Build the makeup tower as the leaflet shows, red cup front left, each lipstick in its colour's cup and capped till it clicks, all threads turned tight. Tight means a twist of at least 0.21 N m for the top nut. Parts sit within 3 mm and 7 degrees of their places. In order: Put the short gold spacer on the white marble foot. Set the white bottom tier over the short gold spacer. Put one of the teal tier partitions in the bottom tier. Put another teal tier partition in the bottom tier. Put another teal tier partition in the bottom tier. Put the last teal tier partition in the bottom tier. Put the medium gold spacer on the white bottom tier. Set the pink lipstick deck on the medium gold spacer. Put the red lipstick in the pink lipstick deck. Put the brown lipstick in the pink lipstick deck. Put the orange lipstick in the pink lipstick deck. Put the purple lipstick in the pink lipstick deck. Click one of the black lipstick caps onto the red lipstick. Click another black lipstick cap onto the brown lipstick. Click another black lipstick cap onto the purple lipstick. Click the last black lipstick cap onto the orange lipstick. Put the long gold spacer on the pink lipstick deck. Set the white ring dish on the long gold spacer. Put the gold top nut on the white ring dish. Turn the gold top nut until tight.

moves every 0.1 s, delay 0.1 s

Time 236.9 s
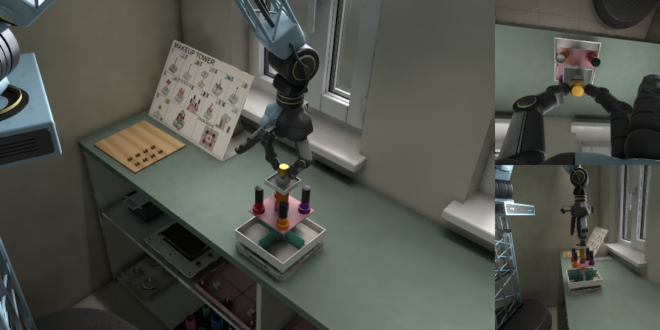C536 R522681495498600502426497567024t500475675i530616664m500522678r470619661e462519463

R500499499500507500500t500510497i500495504r500492506
R500499500500519500500i500497502r500492505
R500499500500533500500t500510497m500483494r500492505
R500499500500547500500r500492505
R500499500500554500500i500498501r500492505
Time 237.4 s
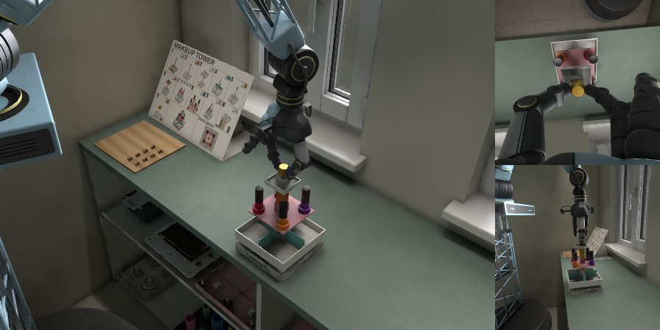C536 R522681495498600503446497584023t500476675i530608670m500522678r470608669e462518466

R500499500499556500500r500492505
R500499500499557500500i500497502r500494503
R500500500500558500500i500496502
R500499500500558500500
R500499500500557500500t500511496i500498501r500498501
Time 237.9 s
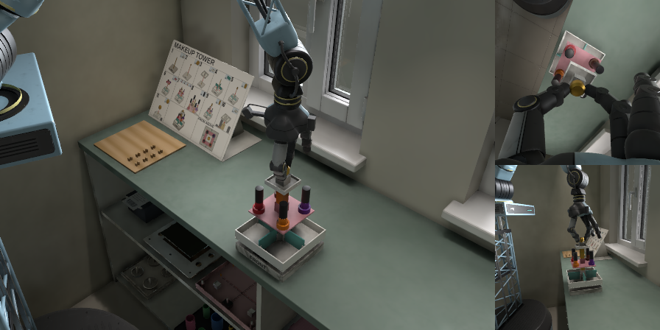C536 R522681495501600503544497590023t500475675i530606672m500521678r470598675e459515481

R500500501499556500500i500497501r500497501
R501499501499556500500
R501499501499555500500
R501500501500554500500i500496502m500485494
R501500501500554500500i500495502m500486495
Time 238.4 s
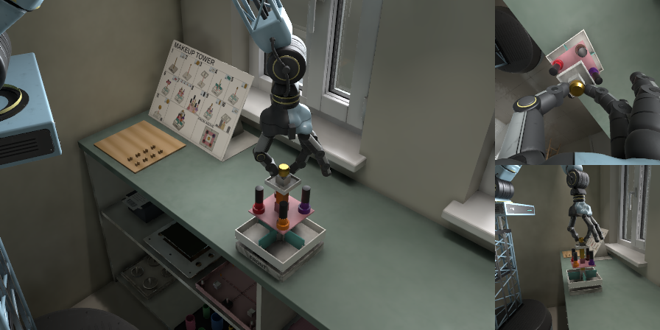C536 R522681494503600501598497517023t500475675i530600674m500521678r470595676e457516499

R501499501499554500500
R501499501499553500500
R502499501499552499500e494512537
R501499500499551499500
R502499500499551500500
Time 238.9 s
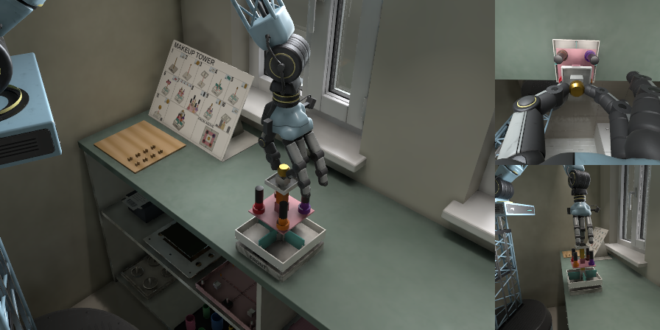C536 R522681494501600498562497421023t500474675i530595676m500520678r470594676e454520516

R502500500500551500500
R502499500500551500500
R501499500500550500500
R501499500499549500500
R501500499499549500500
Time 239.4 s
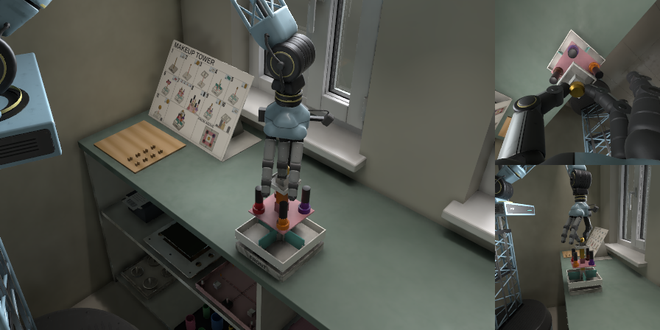C536 R522681495499600498473497404022t500475675i530595676m500521678r470594676e452527531

R501499499500549500500e497518524
R500499499500548500500
R500500500500547500500
R501499500500547500500i500499500m500483494
R501499500500547500500
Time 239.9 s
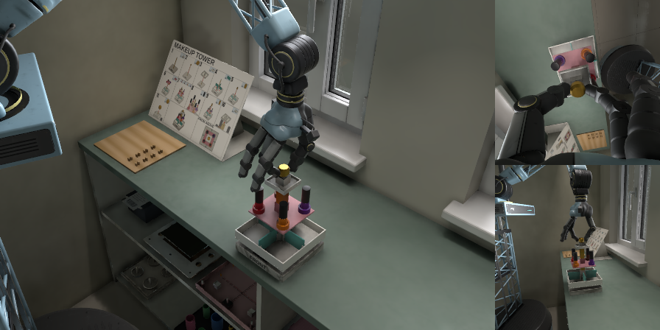C536 R522681495497600499408497460022t500476675i530595676m500522678r470594676e451536543

R500500500500547500500t500509497m500484494
R500500500500542500500t500504499m500492497e498514514
R501499500500533500500t500499500i500501500m500499500
R501499500500521500500m500501500
R500499500500509500500t500499500
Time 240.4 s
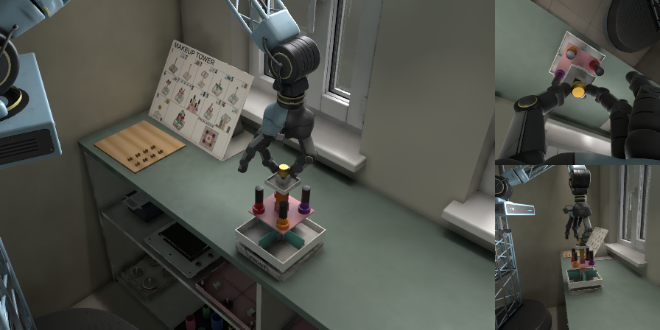C536 R522681495497600501407497536024t500476675i530594676m500524679r470594676e450543550

Rt500499500m500499499
Rt500498500m500500499
Rt500494500i500503498m500504499r500504498
Rt500492500i500515492m500506499r500516492
R500500500500493500500t500494500i500517491r500517491
R500501500500482500500i500521487m500502500r500516490
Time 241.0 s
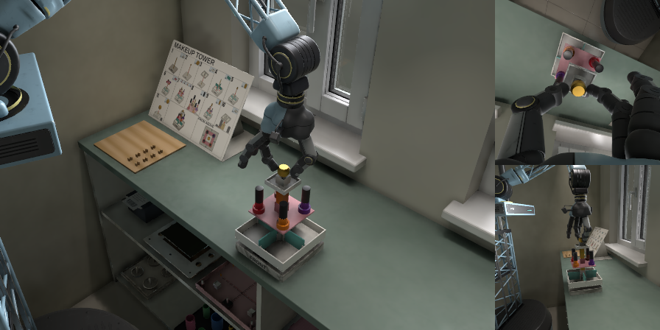C536 R522681495497600501410497544034t500471675i530599674m500528678r470599674e450544551

R500501500500470500500i500516488r500514490
R500501500500460500500i500512491r500513490e502490489
R500500500500455500500i500507494r500510492
R499500500500453500500
R500499500500453500500
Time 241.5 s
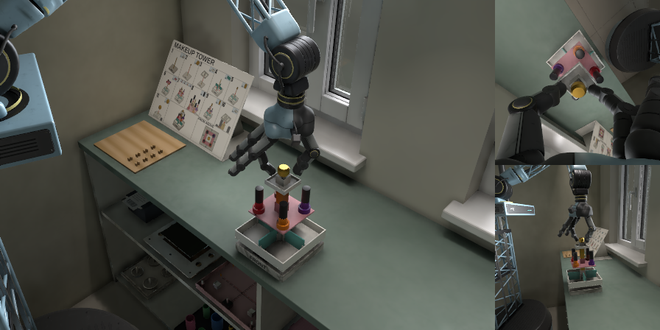C536 R522682495497600500401497488039t500468675i530624658m500530678r470622660e451539546

R500499499500452500500i500504496e502486484
R500500500500452500500i500505496r500501499
R499500500500452500500
R500500500500452500500i500504496
R500499499500452500500i500501499
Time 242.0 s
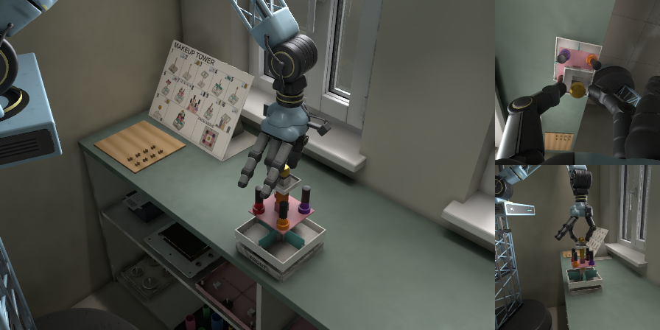C536 R522682495498600498446497416039t500468675i530623658m500530678r470624657e452531536

R500500500500452500500
R500500500500451500500
R499500500500451500500
R499499500500450500500
R500499500500450500500
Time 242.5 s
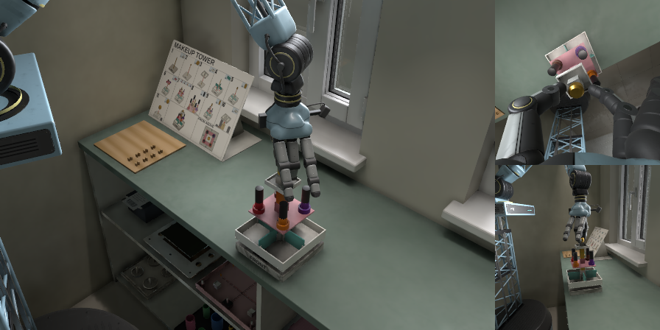C536 R522682494501600497533497406039t500468675i530625657m500530678r470625657e453523522

R500500500500449501500e505491471
R500500500501448501500
R500500500501447500500
R500500499501446500500
R500500500500446500500
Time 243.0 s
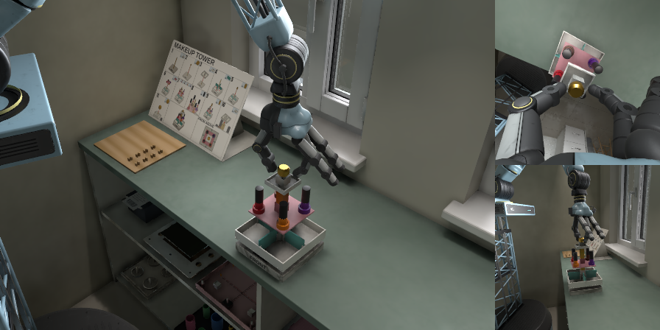C536 R522682495503600499596497472039t500468675i530625657m500530678r470625657e456517506

R500500500500445500500
R500500500501444500500e505497468
R500500499501444501500
R500500500500443501500
R500500500500443500500
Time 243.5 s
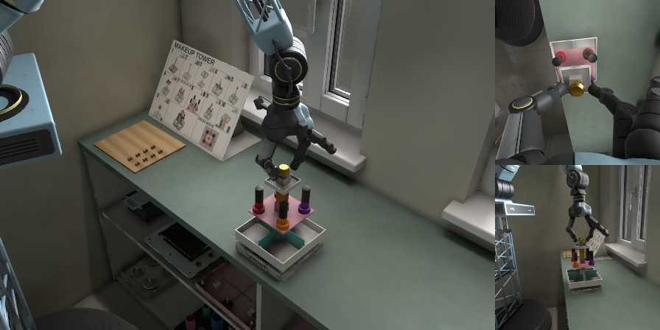C536 R522682495502600502574497568039t500468675i530625657m500530678r470625657e458515489

R499500500501443500500
R499500500501443500500
R500500500501444500500
R500500500501447500500t500501500m500499500
R500500500500458500500t500504500m500495500
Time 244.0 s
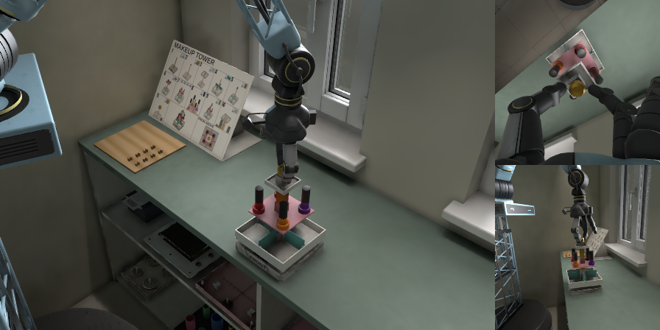C536 R522682495500600503478497597039t500468675i530625657m500530678r470625657e461517472

R500500500500470500500
R500499501500484500500t500504500m500495500
Rt500504500m500495500
R500500500t500504500m500495500
Rm500499500
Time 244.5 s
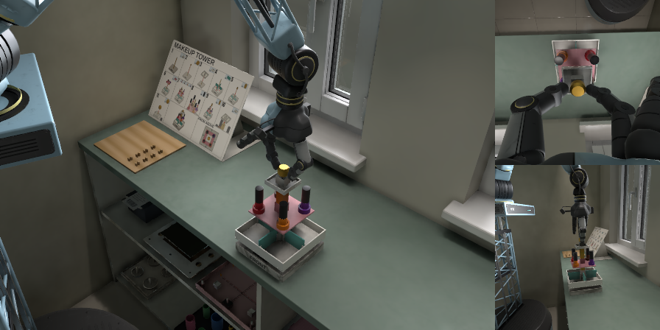C536 R522682495498600502435497576029t500472675i530625657m500525678r470625657e462519465

Rt500504501m500501500
Rt500501500m500496499r500499501
Rt500505498i500496503m500488496r500495505
Rt500509496i500493506m500481493r500493506
Rt500510496i500493506m500482493r500493506
R500499500t500510497i500492506m500482494r500492506
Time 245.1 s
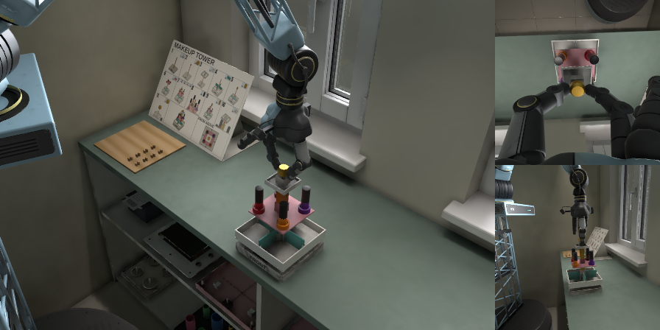C536 R522682495498600502436497576024t500475675i530621660m500522678r470621660e462519465

Ri500492506r500492506
Ri500492506r500492506
Ri500492505m500483494r500492505
R499498499i500492505r500492505
Ri500492505r500493504
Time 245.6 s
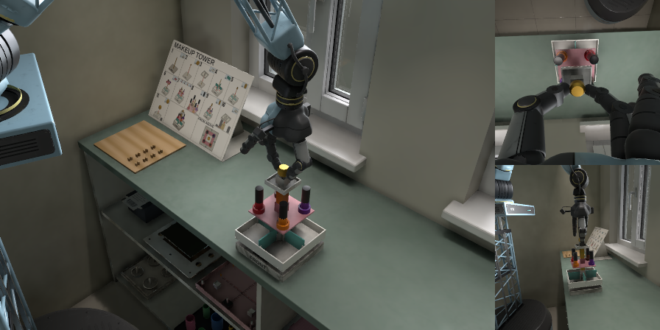C536 R522682495498600502436497577023t500475675i530610668m500521678r470610669e462519465

Ri500492505r500493504
hold
Rt500511496i500497502r500495503
R500499500500506500500
R500499500500516500500
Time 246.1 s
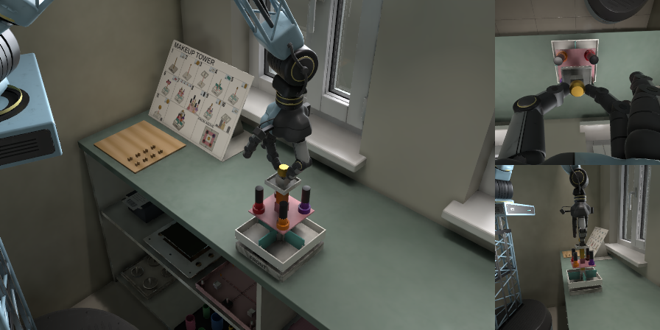C536 R522682495498600502436497577023t500475675i530600675m500521678r470600674e462519465

R499498500500530500500i500501499r500499500
R499499500500544500500
R500499500500553500500
R500499500500556500500i500498500r500498501
R500499500500557500500
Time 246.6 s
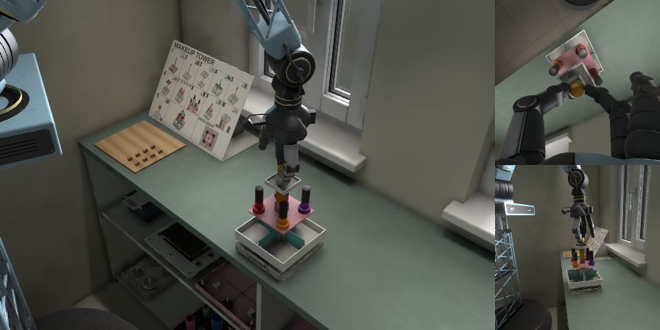C536 R522682495500600503492497600023t500475675i530601674m500521678r470598675e460516473

R500499500499557500500i500496501r500497501
R500499501499557501500i500496502
R500499501500557500500
R501499500500557500500
R501499500499557500500e493502539
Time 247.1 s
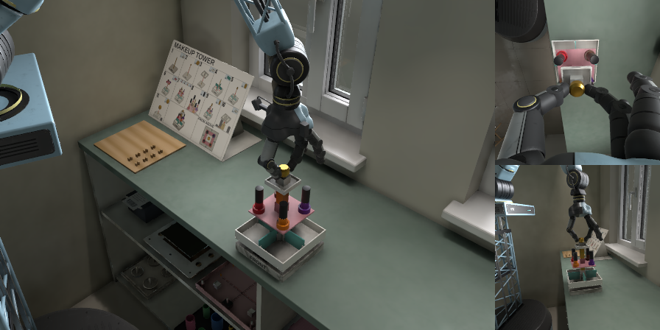C536 R522682495502600502582497557022t500475675i530596676m500521678r470595676e458515489

R501499501499556500500
R500499501499555500500
R500499500500554500500m500486495r500499500
R501499500499553500500
R501499500499552500500
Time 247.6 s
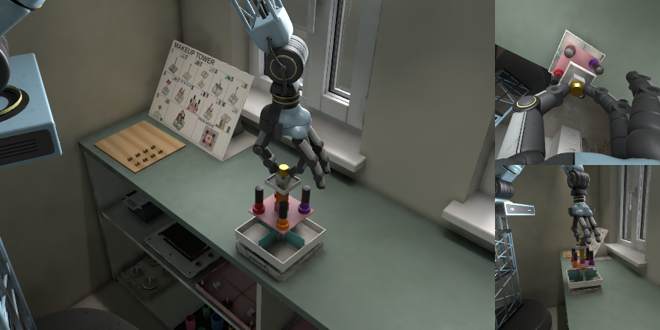C536 R522682494503600499595497468022t500474675i530595676m500520677r470595676e455518508

R501499501499551500500e494512536
R501499500500551500500
R501499500500551500500
R501499500499550500500
R501499500499549500500
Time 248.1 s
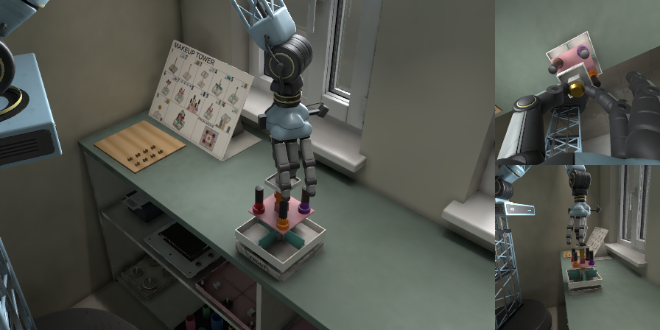C536 R522682495500600498520498402022t500474675i530595676m500520678r470594676e453524524

R501499500499549500500
R501499499500549500500e497517526
R501499499500548500500
R501499499500548500500
R501499499500547500500
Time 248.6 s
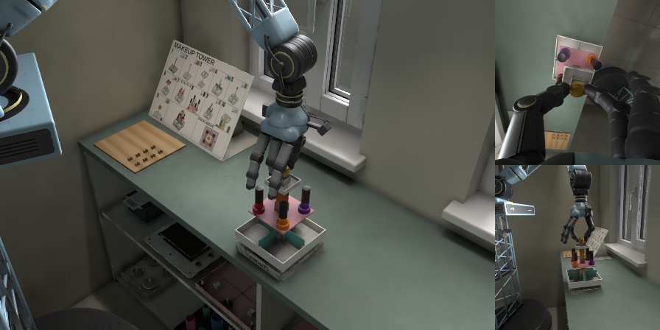C536 R522682495498600498435497424022t500475675i530595676m500521678r470594676e452532538

R500499499500547500500m500483494
R500499499499547500500
R500499499499547500500e497517518
R501499499500544500500t500506498m500490496
R501499500500536500500t500501500m500498500
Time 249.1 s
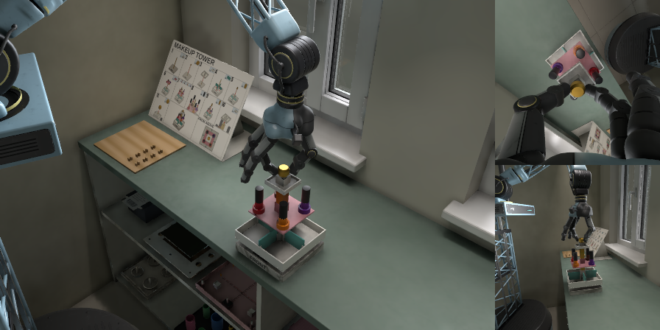C536 R522682495497600500400497501022t500476675i530595676m500522678r470594676e450540547

R500499499500524500500t500499500m500501500
R500499500500511500500
R500499500500503500500t500498500
R500500499m500500499
Rt500495500i500502499m500503499r500502499
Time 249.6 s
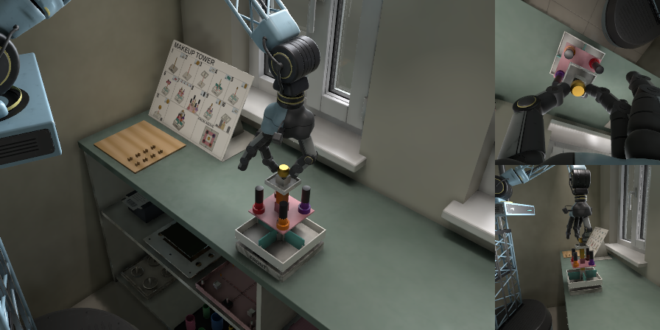C536 R522681495497600501408497538027t500474675i530595676m500525679r470594676e450543550

Rt500494500i500515492m500507499r500514493
R499500500500496500500i500517491m500507499r500520489
R499500500500486500500i500520488m500504500e500498498
R500500500500474500500i500516489m500501500r500518488
R500501500500462500500i500512491m500499500
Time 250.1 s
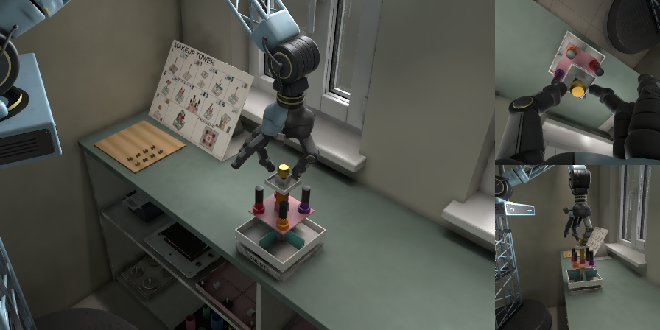C536 R522682495497600501403497525040t500468675i530614666m500531678r470612666e450543550

R500500499500455500500i500508493r500509493
R500500499500453500500r500504497e502486486
R500499500500453500500i500503497
R500500500500453500500i500504496
R500500500500452500500
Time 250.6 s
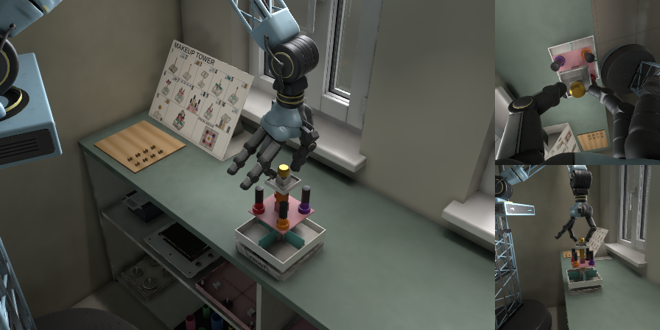C536 R522682495498600498416497446039t500468675i530621660m500531678r470624658e451536543

R500500500500452500500r500501499
R500499500500452500500i500505496e502486480
R500499500500451500500
R499500500500451500500
R500500500500451500500i500501499
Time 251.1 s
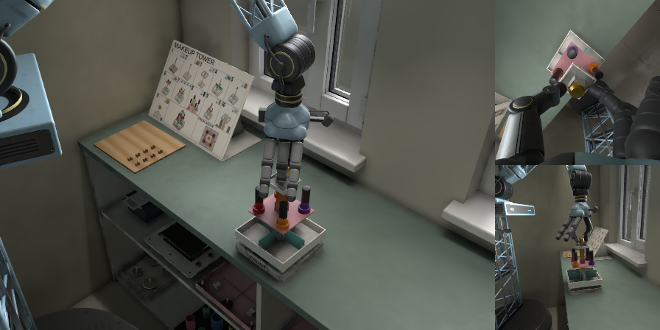C536 R522682495500600497490497401039t500468675i530625657m500531678r470625657e452528532

R500500499500450501500
R500499500500449501500
R500499500501449500500
R500500500501449500500
R500500500500449500500
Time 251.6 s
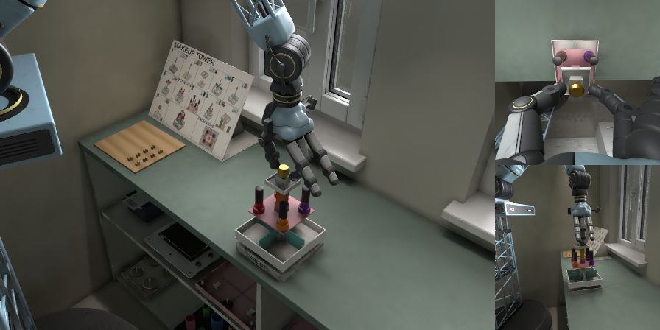C536 R522682495502600498574497433039t500468675i530625657m500531678r470625657e454520516

R500500500500447500500
R499500500501446500500
R500499499501445500500e505494467
R499500500501444501500
R499500501500444501500
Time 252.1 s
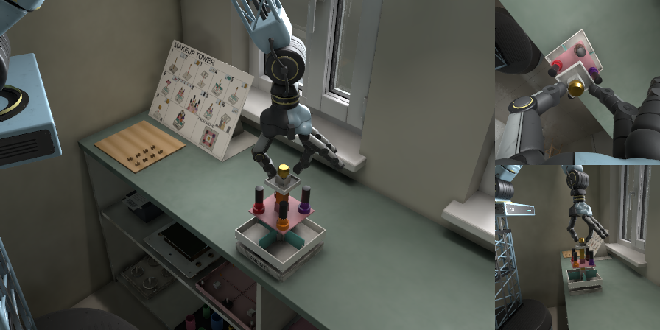C536 R522682495503600500597497525039t500468675i530625657m500531678r470625657e457516499

R500500500500444500500
R500500499501443500500
R500500500501443500500
R500500500501444500500
R500500500501444500500
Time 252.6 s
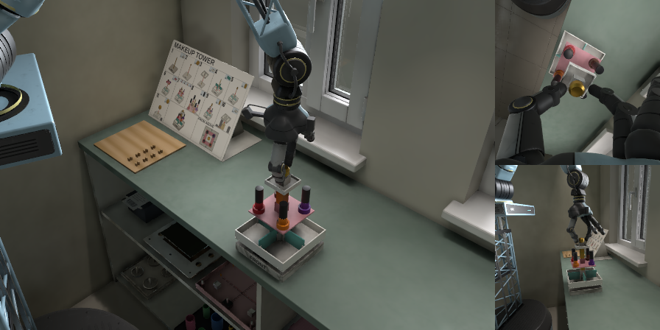C536 R522682495501600503526497596039t500468675i530625657m500531678r470625657e459516482

R500500499500445500500
R500500499500448500500t500501500m500498500
R499500501500459500500t500504500m500496500
R500500500501472500500m500496500
R500499500500486500500t500504500m500496500
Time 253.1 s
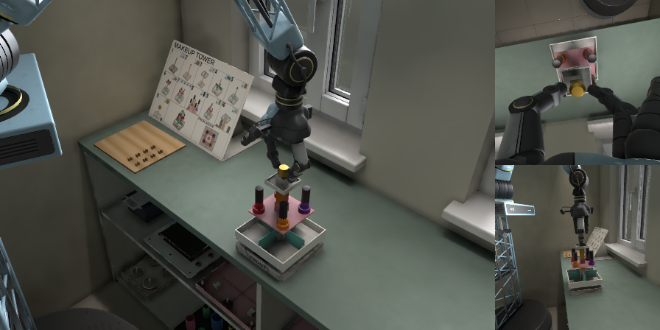C536 R522682495499600502441497581035t500469675i530625657m500528678r470625657e462518467

Rt500504500m500496500
Rt500504500m500496500
Rt500504500m500496500
Rt500499500m500496500
Rt500501500i500499501m500497499
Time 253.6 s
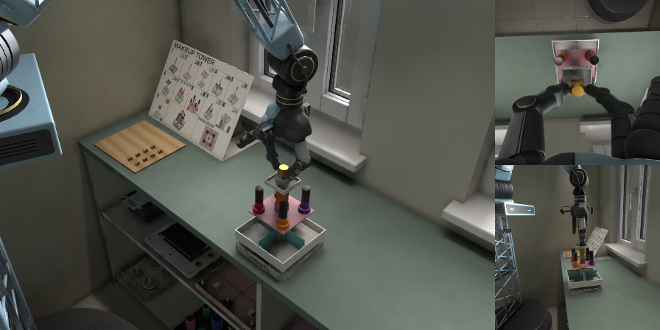C536 R522682495499600502436498576027t500474676i530625657m500524678r470625657e462519465

Rt500505499i500496504m500490497r500495504
Rt500511497i500493506m500485495r500493506
Rt500511496i500492507m500484494r500493506
Rt500512496i500490508m500483494r500492506
Ri500492506r500492506
